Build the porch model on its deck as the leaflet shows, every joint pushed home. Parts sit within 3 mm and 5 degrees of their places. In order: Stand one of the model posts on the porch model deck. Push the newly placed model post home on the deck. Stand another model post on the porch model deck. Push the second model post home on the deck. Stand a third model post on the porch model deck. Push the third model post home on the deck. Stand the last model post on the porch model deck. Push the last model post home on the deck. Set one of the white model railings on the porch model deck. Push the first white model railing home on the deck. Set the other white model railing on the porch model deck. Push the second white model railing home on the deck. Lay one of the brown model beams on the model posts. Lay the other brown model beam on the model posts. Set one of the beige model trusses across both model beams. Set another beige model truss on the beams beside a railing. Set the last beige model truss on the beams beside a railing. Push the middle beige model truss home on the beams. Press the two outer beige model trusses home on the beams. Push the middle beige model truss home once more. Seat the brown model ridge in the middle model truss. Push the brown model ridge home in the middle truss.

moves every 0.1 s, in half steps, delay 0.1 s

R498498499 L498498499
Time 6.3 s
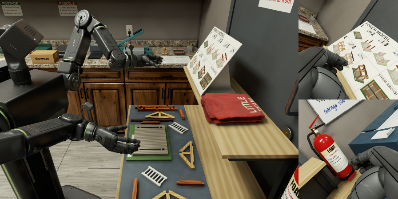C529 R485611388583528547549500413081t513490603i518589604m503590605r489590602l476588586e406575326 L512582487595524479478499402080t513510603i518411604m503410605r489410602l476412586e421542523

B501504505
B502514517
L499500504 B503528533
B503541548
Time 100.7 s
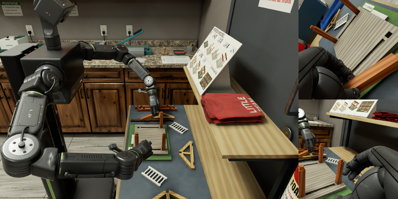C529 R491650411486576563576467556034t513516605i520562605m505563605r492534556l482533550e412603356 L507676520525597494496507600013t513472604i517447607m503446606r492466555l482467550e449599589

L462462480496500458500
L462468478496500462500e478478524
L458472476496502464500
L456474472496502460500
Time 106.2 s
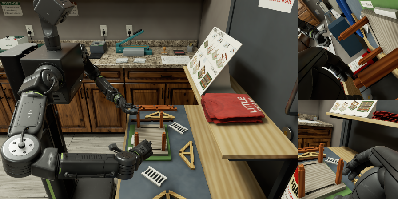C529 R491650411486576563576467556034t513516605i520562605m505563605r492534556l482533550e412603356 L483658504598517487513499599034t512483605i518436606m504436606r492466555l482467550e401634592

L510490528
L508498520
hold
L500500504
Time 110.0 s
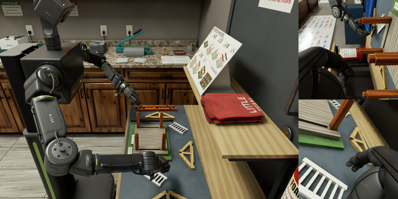C529 R513686411497600507565497576076t512495605i520584605m505583605r492534556l482533550e434619371 L485654516576563484492534594034t512484605i520437605m505437605r492466555l482467550e410613605

R508526500 L508484540476492542500
L508484540478492540500
L506486538480492536500
L506488534482494532500
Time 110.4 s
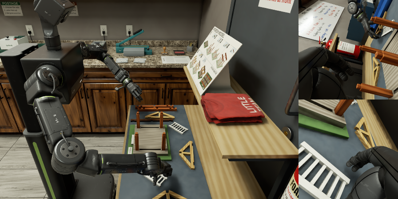C529 R515691410500600500564500577076t512495605i520584605m505583605r492534556l482533550e435620372 L487652523559577477478543588034t512484605i520437605m505437605r492466555l482467550e412601608

L504490530484494530500
L506490528484494528500
L506490528486494526500
L506492530486494526500
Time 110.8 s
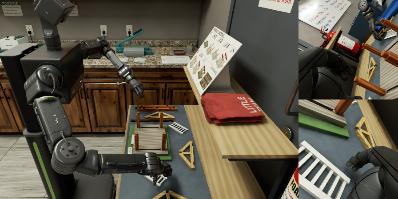C529 R514691410500600500564500577076t512495605i520584605m505583605r492534556l482533550e435620372 L487651528546584471467547582034t512484605i520437605m505437605r492466555l482467550e416590609

L506492532484494530500e516454498
L506492538482492536500e512460498
Re502496504 L506492540480492540500e510466498
L506492542478492542500e510472496
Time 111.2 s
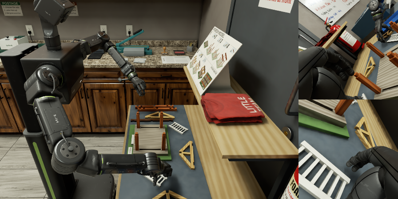C529 R515691410500600500564500577076t512495605i520584605m505583605r492534556l482533550e435619373 L488649533532587463455548575034t512484605i520437605m505437605r492466555l482467550e417583609

L508494540476492542500e510482496
L508494538476492542500e510488496
R498498500 L508496534476492544500e514496496
L508498530478492542500e512504498
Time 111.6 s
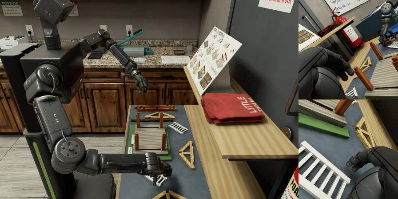C529 R514691410500600500564500577076t512495605i520584605m505583605r492534556l482533550e435620372 L489649540512587452440545566034t512484605i520437605m505437605r492466555l482467550e419581608

L506502528478492542500e516510496
L506504526478492542500e514510498
L504506524480492536500e514512498
L502508518484494526500e514512496
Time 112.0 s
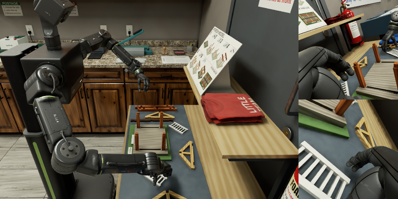C529 R514691410500600500564500577076t512495605i520584605m505583605r492534556l482533550e435620372 L490649544493580441427537558034t512484605i520437605m505437605r492466555l482467550e421583608

L500508512490496516500e512508496
Le510504498
hold
hold
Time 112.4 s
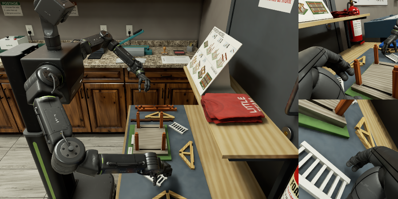C529 R514691410500600500564500577076t512495605i520584605m505583605r492534556l482533550e435620372 L490650546487575436422533554034t512484605i520437605m505437605r492466555l482467550e422584607

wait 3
L498498498
R498500498 L498500496
hold
hold
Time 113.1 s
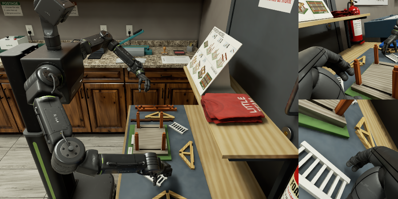C529 R514691410500600500564500577076t512495605i520584605m505583605r492534556l482533550e435620372 L490650546487575436422533554034t512484605i520437605m505437605r492466555l482467550e422584607

L498498500
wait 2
R498504500
R498510500
R498518500498502500500
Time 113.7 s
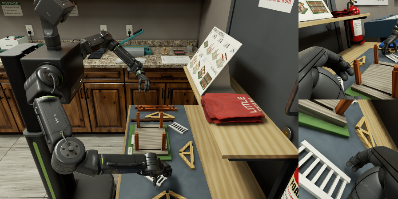C529 R514692410500600500564500577076t512495605i520584605m505583605r492534556l482533550e435620373 L490650546487575436422533554034t512484605i520437605m505437605r492466555l482467550e422584607

R498522500
R498522500
R498516500
R498510500
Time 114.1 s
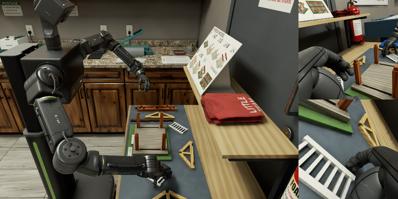C529 R514696410500600499565501576076t512495605i520584605m505583605r492534556l482533550e436622374 L490650546487576436422533554034t512484605i520437605m505437605r492466555l482467550e422584607

hold
R498502500
hold
Rm500501500
hold
Rt502510500i498493501m498500501
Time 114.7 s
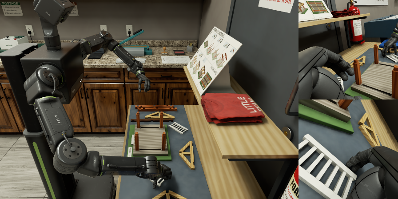C529 R514696410500600500565500576076t512495605i520584605m505583605r492534556l482533550e435622374 L490650546487575436422533554034t512484605i520437605m505437605r492466555l482467550e422584607

Rt502511500m498490501
Rt502510499i498494500m498486500
Ri499496500
Ri500496500
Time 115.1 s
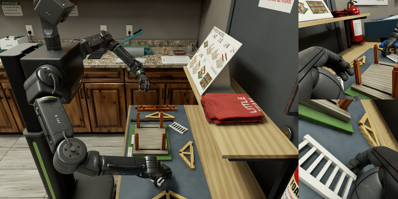C529 R515696410500600500565500576058t514505605i518577606m504576605r492534556l482533550e436622374 L490650546487575436422533554034t512484605i520437605m505437605r492466555l482467550e422584607

Rt500503500i500495499
Rt500505500
Rt499507501i500497499
Rt499509501i500499500
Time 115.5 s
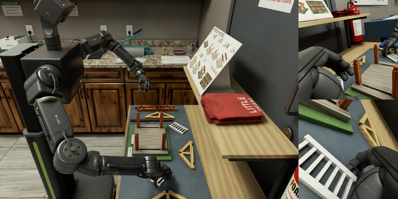C529 R515696410500600500565500576057t515504604i518574605m503574605r492534556l482533550e436622374 L490650546487575436422533554034t512484605i520437605m505437605r492466555l482467550e422584607

Rt499511501
Rt499512500
Rt499513500
Rt499513499i500497500m500494500
Rt499513498
hold
R498496500
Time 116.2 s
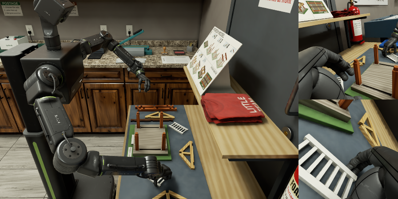C529 R514696410500600500565500576056t514507605i518575605m503575605r492534556l482533550e436622374 L490650546487575436422533554034t512484605i520437605m505437605r492466555l482467550e422584607

R498488500
R498476500
R498464500
R498462498
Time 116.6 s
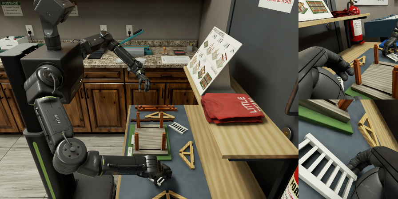C529 R514694410500600499565501576056t514507604i518576605m503575605r492534556l482533550e435621373 L491650546487575436422533554034t512484605i520437605m505437605r492466555l482467550e422584607

R498468500
R498480500
hold
hold
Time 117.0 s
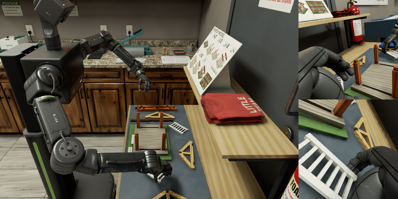C529 R514689410500600499565501576056t514507604i518576605m503575605r492534556l482533550e435619372 L490650546487575436422533554034t512484605i520437605m505437605r492466555l482467550e422584607

hold
R498478506 L510486488502500492500t501497500i500503500m500502500
R498456516e500494496 L524474472504500484500t501495499i500502500e506506498
R498430534504498498500e502472486 L542456450506500470500t502483496i499508499m500507498r500500498l500500498e512510496
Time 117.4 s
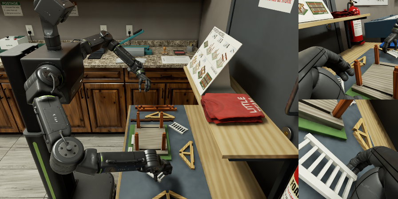C529 R514686411500600499565501576056t514507604i518576605m503575605r492534556l482533550e434618371 L492648544490577436424535554030t513481604i520439605m505438605r492466555l482467550e422584607

R498418552506496496500e504472488 L554446434508500462500t500498500i500501500m500501500r499500500l501500500e522510492
R496416562512492494500e506474490 L562438420510500456500t501489498i499506499m500506499r500500499l500500499
R494422568518488490500 L562438412512500454500t499508502i501498501m500498502r500500501l500500501
R494430568524484486500 L560440402512498454500m500499501
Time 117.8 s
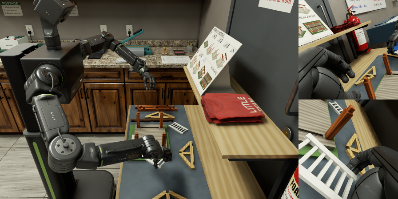C529 R514672421503600505562494578056t514507604i518576605m503575605r492534556l482533550e435614369 L503639532508580441434548557016t513472603i519444605m505443604r492466555l482467549e427585605

R494438568530482484500 L556442396512498454500
R494444568534480482500 L547446386514498456500
R494448570534478482500 L539452380518498460500
R492452572534478482500 L525458374520500464500
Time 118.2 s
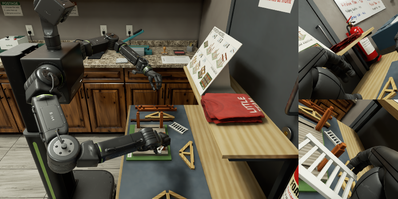C529 R514662434511597523551474582056t514507604i518576605m503575605r492534556l482533550e434615369 L513630514529581448447558561027t512481605i520441606m505441605r492466555l482467550e438586600

R492454574536478482500 L511466374522504468500
R490456574536478480500 L491474378524512472500
R490458574536478480500 L471484388526520476500
R488460572536478480500 L452492408524528482500
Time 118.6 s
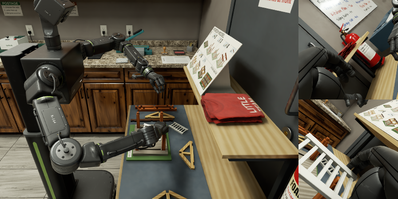C529 R513654447517588544536452580056t514507604i518576605m503575605r492534556l482533550e434621373 L513626493540581458461557572027t512481605i520441606m505441605r492466555l482467550e450581590

R488464572534478482500 L442500430522534484500
R486468568534478482500 L436504456516538486500
R486472566534478480500e510548550 L432508478510542486500
R486476560536478480500e508548552 L434512498504542486500
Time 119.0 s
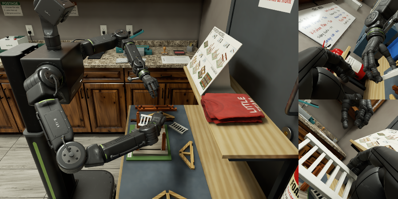C529 R511648459519575564519434572056t514507604i518576605m503575605r492534556l482533550e435630380 L503626483539582458482551584027t512481605i520441606m505441605r492466555l482467550e454576585

R484478556536478480500 L438516510502542484500
R482484552534480482500 L446520516498538482500
R480488548530482484500 L456524514496534482500
R478492538524486488500 L474526506496522488500
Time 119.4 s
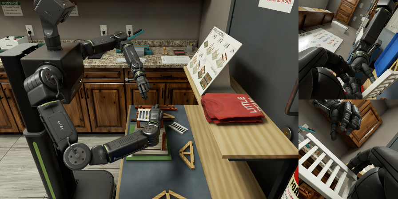C529 R508645469518558579503419559056t514507604i518576605m503575605r492534556l482533550e436638389 L494629485536578449507552585027t512481605i520441606m505441605r492466555l482467550e450582590

R478496528516490492500 L490524496498512494500
R484498516 L498516492
L500508494
hold
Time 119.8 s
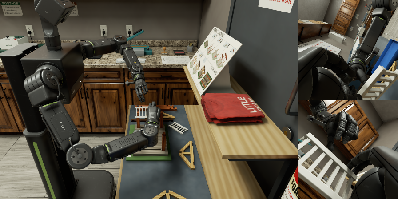C529 R506644473516552584498415553056t514507604i518576605m503575605r492534556l482533550e435641393 L493633484536577447513552584027t512481605i520441606m505441605r492466555l482467550e451587590

hold
hold
L500504494
L502510490
L504516484
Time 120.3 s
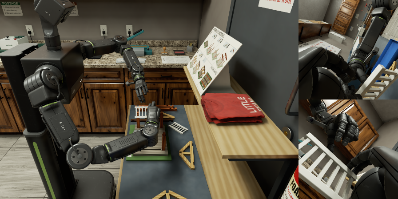C529 R505644473516552584498415553056t514507604i518576605m503575605r492534556l482533550e435640393 L493634484536577447513552584027t512481605i520441606m505441605r492466555l482467550e451587589

L506522482
L506522482498498500500
L508522482
L506518486
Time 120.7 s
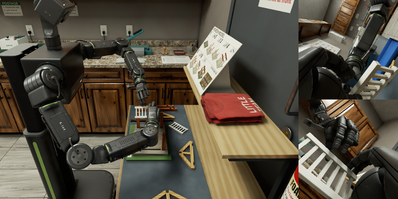C529 R506644473516552584498415553056t514507604i518576605m503575605r492534556l482533550e435640393 L495637481536577446513553584027t512481605i520441606m505441605r492466555l482467550e453591587

L504514490500500500500
L502508494
hold
L498500498
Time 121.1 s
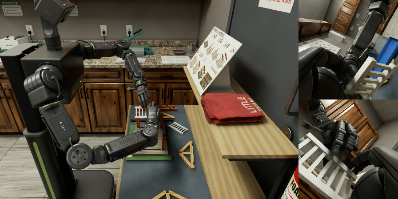C529 R506644473516552584498415553056t514507604i518576605m503575605r492534556l482533550e435640393 L496640479536577446513553584027t512481605i520441606m505441605r492466555l482467550e454593585

hold
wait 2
Lt501488500i498507501m498508501
hold
Li498507500m499509500
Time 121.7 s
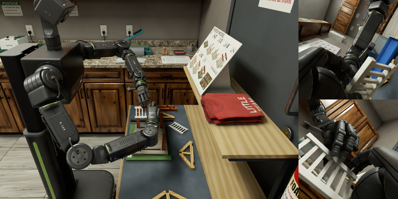C529 R506644473516552584498415553056t514507604i518576605m503575605r492534556l482533550e435640393 L495640479536577446513553584015t513473605i519445607m503446606r492466555l482467550e454593585

Li499509499m500506499
hold
Lt500497500i499506499m500504499
Lt500494499i499508498m500505498
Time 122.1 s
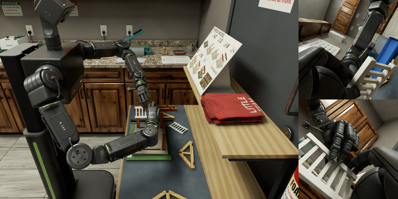C529 R506644473516552584498415553056t514507604i518576605m503575605r492534556l482533550e435640393 L495640479536577446513553584007t513471605i518451607m503451606r492466555l482467550e454593585

Lt500491497m500506497
Lt500489496
Lt500487495m501506497
Lt501484494m501505497
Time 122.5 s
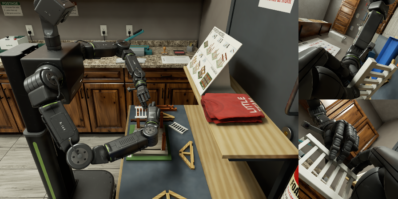C529 R506644473516552584498415553056t514507604i518576605m503575605r492534556l482533550e435640393 L495640479536577446513553584005t513471605i518453606m503452605r492466555l482467550e454593585

hold
hold
Rt499500500i500498500m500496500
Rt500499500i500499500m500499500
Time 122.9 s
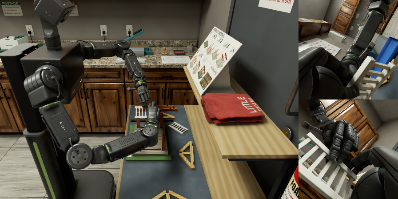C529 R506644473516552584498415553056t514507604i518576605m503575606r492534556l482533550e435640393 L495640479536577446513553584005t513469604i518452607m504452605r492466555l482467550e454593585

Ri500501500m500501500
Rt500499500i500502500m500502500
Rt500499500i500503500m500503500
Rt500498500i500503500m500503500
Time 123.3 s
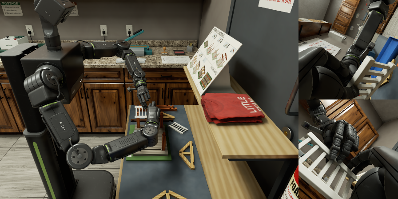C529 R506644473516552584498415553060t514505604i518578605m503577606r492534556l482533550e435640393 L495640479536577446513553584005t513469604i518452607m504452605r492466555l482467550e454593585

Rt500491500i500507500m501507500
Rt499492500i501504500m502505500
Rm502502499
Ri502499500
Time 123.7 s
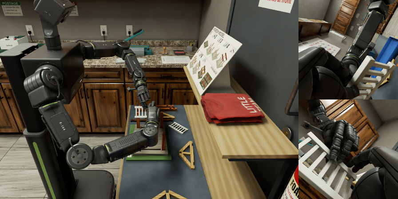C529 R506644473516552584498415553074t513497604i519583605m505583605r492534556l482533550e435640393 L495640479536577446513553584005t513469604i518452607m504452605r492466555l482467550e454593585

Rm501499500
hold
R496494494
R494488482
R492480468498502502500
R490476458498504508500
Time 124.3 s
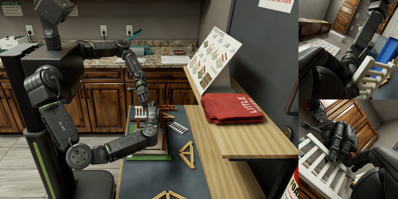C529 R505643471516552584498415553073t513496604i520582605m505582605r492534556l482533550e434640391 L495640479536577446513553584005t513469604i518452607m504452605r492466555l482467550e454593585

R488478452494508518500 L504496498500496498500
R486486450492510526500e480470448 L516492492498490492500
R486492444490512532500e476464442 L534490486498482486500
R484498436490514534500e472458440 L552488482498472480500
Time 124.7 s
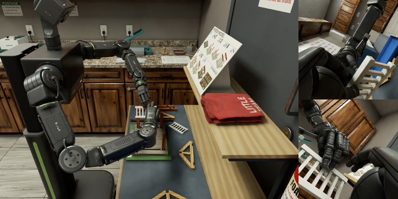C529 R503640463514557581509418556073t513496604i520582605m505582605r492534556l482533550e430635382 L497639478539575447511553584005t513469604i518452607m504452605r492466555l482467550e455594584

R482504426488516536500 L564492484502466478500
R478506414488518538500 L568498488508462478500
R476508404488518538500 L562510498514460484500
R474510398488516538500 L554524508522462490500
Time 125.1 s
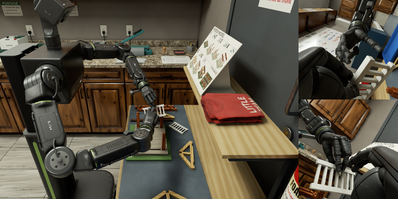C529 R501641452509564576529425559073t513496604i520582605m505582605r492534556l482533550e425629374 L507638476555571456502551586005t513469604i518452607m504452605r492466555l482467550e457597581

R474512396488516540500e460436444 L540536520530468498500e534452462
R474512394488516540500e462432448 L526550528536474506500e534436460
R476514398486516540500e466432454 L508558534538484514500e532428460
R476516404486516538500e470438464 L492564536538494520500e528426458
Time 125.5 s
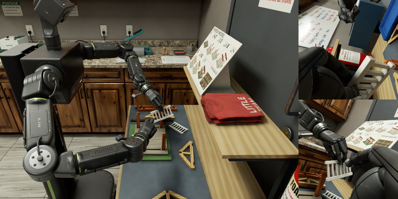C529 R497643433501570571552439560073t513496604i520582605m505582605r492534556l482533550e417618363 L516644479563575479486538592005t513469604i518452607m504452605r492466555l482467550e462591575

R478518414486516538500e476446472 L476566538536504526500e524426458
R480520422488516536500e482454480 L462564536534512530500e520430456
R484522436490514532500e490466486 L454560536528518530500e516438458
R488520456492510524500 L450556536524522530500
